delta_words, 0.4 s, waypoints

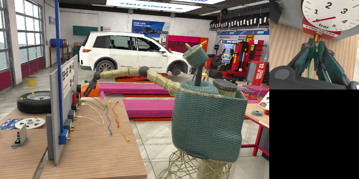R -470 592 1904, -48 87 -8, -17 0 99, 12. Base. Camera 725, 2 26 97, 100 -6 0

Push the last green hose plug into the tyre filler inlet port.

R left 5 near 1 tipaway 0 close 12 B500500500
